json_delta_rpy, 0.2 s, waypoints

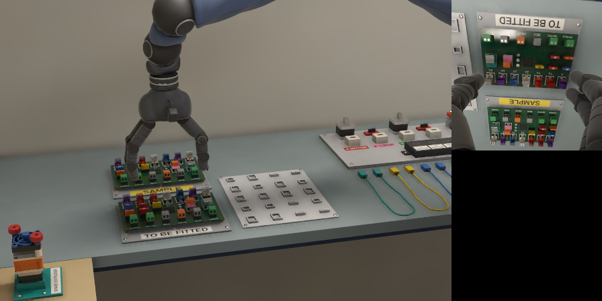R 892 33 113, -1 0 -100, 72 70 0, 130, tips 0 -77 177, 15 75 179, -15 75 178. Base. Camera 6 1235 774, 48 -78 -39, -85 -52 -1

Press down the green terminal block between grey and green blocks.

{"arm": {"position": {"x": -0.1, "y": 0.4, "z": -0.1}, "rotation": {"roll": 0.0, "pitch": -0.1, "yaw": -0.1}, "thumb": {"thumb_x": 0.0, "thumb_y": -0.2, "thumb_z": 0.0}, "index": {"index_x": 0.0, "index_y": -0.3, "index_z": -0.3}, "middle": {"middle_x": 0.0, "middle_y": -0.3, "middle_z": 0.5}}}
